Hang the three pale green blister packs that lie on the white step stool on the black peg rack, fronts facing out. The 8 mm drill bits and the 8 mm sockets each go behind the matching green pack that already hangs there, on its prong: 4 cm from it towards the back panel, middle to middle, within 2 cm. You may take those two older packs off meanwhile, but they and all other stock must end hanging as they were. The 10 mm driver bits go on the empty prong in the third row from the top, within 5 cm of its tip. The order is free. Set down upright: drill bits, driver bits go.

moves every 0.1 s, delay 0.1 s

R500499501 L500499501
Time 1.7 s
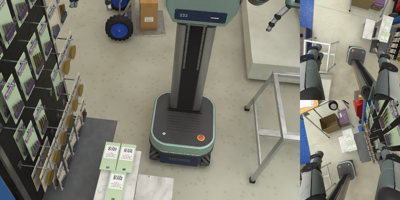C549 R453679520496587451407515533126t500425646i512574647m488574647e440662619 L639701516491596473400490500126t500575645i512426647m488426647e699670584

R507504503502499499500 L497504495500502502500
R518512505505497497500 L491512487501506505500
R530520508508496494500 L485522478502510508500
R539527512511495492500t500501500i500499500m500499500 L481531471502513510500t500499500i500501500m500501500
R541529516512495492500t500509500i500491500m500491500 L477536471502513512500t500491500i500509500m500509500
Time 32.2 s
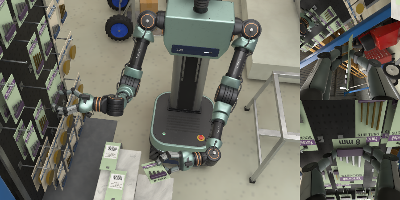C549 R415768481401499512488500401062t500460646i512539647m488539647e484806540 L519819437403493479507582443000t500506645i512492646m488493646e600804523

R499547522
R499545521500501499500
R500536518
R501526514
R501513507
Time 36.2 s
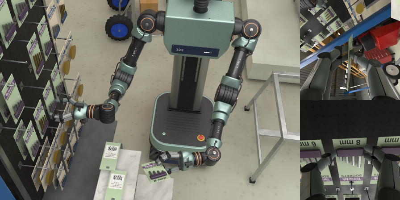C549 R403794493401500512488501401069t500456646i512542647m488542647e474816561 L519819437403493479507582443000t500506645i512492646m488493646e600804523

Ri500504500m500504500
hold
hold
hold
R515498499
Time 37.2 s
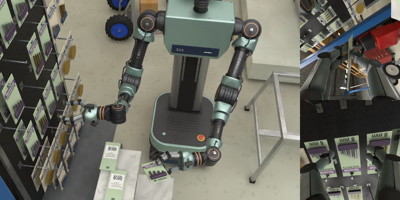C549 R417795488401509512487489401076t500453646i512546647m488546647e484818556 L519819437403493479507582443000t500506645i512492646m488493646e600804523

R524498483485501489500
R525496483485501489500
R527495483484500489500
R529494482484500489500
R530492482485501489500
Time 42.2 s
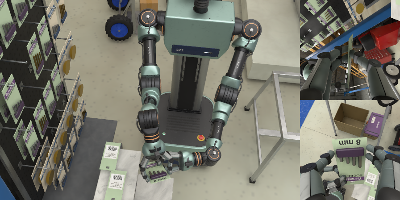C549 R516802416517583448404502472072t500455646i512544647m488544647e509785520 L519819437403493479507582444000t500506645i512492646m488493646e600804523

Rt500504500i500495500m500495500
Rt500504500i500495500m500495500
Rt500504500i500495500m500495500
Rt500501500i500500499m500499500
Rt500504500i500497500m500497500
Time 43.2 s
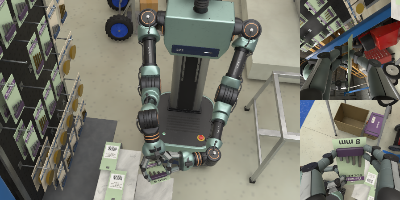C549 R516802417517583448404502472063t500460645i512539647m488540647e509785520 L519819437403493479507582444000t500506645i512492646m488493646e600804523

hold
hold
hold
R500499501
hold
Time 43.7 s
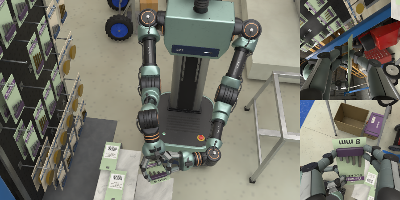C549 R516802416517583448404502472063t500460645i512539647m488540647e509785520 L519819437403493479507582444000t500506645i512492646m488493646e600804523

hold
Lt500491497i500510496m500508497
Lt500499500i500501500m500501500
Lt500501500i500499500m500498500
Lt500502499i500497499m500497499
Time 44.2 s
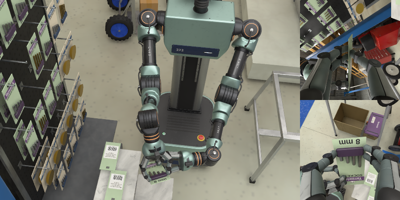C549 R516802416517583448404502472062t500460645i512539647m488540647e509785520 L519818437403493479507582443000t500507646i512491647m488492647e600804523

Lt500504499i500497499m500496499
Lt500510500i500492500m500492500
R500499501 Lt500516500i500488501m500488501
Lt500512501i500491501
Lt500507500
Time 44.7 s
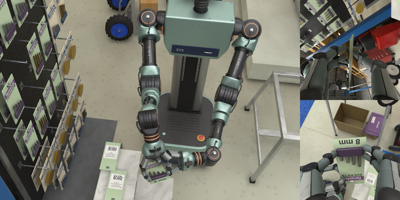C549 R516802416517583448404502472062t500460645i512539647m488540647e509785520 L519818437403493479507582443020t500519645i512482647m488482646e600804523

Li500498500
L507499503
L520500506
R495498501500500501500 L532501508
R486496499499499502500 L538502510499500500500
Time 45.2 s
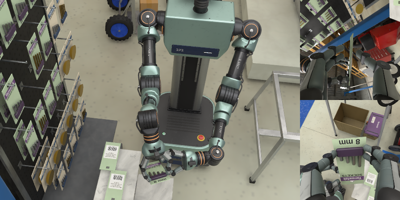C549 R516802416517583448404502472062t500460645i512539647m488540647e509785520 L524819438403493479507582444028t500523645i512478647m488478647e601806525

R481494498499498506500 L533503509495499499500
R483493500498496511500 L520504505488499497500
R487490503498494515500 L509504502484500495500
R488488504498494517500 L503504502482500494500
R487487504498494518500 L501505501481500494500
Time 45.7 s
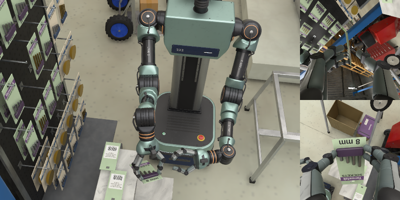C549 R507799416506584446407484466062t500460645i512539647m488539647e507784520 L536821440402495479512570430028t500523645i512478647m488478647e609813531

R487487505499494518500 L501505501482500495500
R486486506500495518500 L501504501482500495500
R486484507500495518500 L501504501482499494500
R486483508501495518500 L501504501481500494500
R486483509501496518500 L500505501481500495500
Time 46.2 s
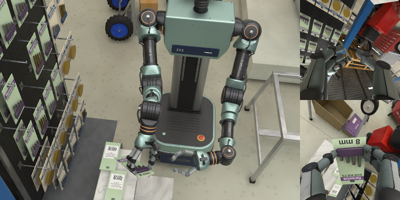C549 R498791419482581445424453456062t500460645i512539647m488539647e511784520 L536825441402498480518538409028t500523645i512478647m488478647e609812530

R485482509502496518500 L501505500482500495500
R484482511503496518500 L501505501482500494500
R482480512503497519500 L501504501482501494500
R481480513504498519500 L501504501482501495500
R481480513505498518500 L501504501482501495500
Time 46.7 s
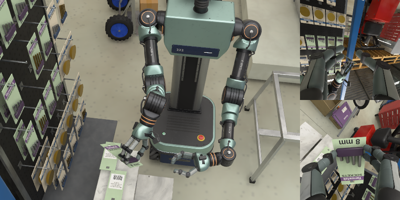C549 R489782424459574447446433448062t500460645i512539647m488539647e515784520 L537828440402501481519503402028t500523645i512478647m488478647e610811528

R479479514506499518500 L501505502481500495500
R478480514507499517500 L501504502482501495500
R477480514507500517500 L501505502482501494500
R475480515508500518500 L501505501481501494500
R475481516508501517500 L500505501482501495500
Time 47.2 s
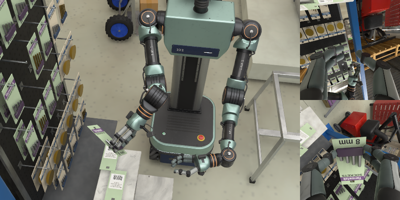C549 R477772431439565454468427440062t500460645i512539647m488539647e515784520 L537831441402504481517471406028t500523645i512478647m488478647e610811528

R474481516509501516500 L501504501482502495500
R473481515510501516500 L501504501482502495500
R472481515510502515500 L501504501482501495500
R472480516511503515500 L501504502482501495500
R472480515511503515500 L501504502482502495500
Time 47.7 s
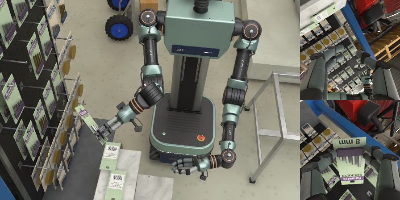C549 R462762439421552466487433427062t500460645i512539647m488539647e512784519 L538834441402507482510440421028t500523645i512478647m488478647e610811527

R472481515511503515500 L501504502482503495500
R471481515512503514500 L502504502482502495500
R470481515513503513500 L502505502482502495500
R470481515513504513500 L501504502482502496500
R470481515513505513500 L501504501481503496500
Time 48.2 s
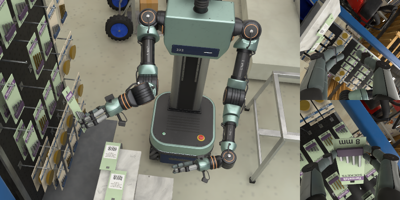C549 R444751448408534482499451413062t500460645i512539647m488539647e504782519 L538838441402510483500415448028t500523645i512478647m488478647e611810526

R471481514513505512500 L502504501482503495500
R471480515514505511500 L502504502482503495500
R473480516514505511500 L502504502482503496500
R474479517514505511500 L502504502482503496500
R475479518515506510500 L502503502484502496500
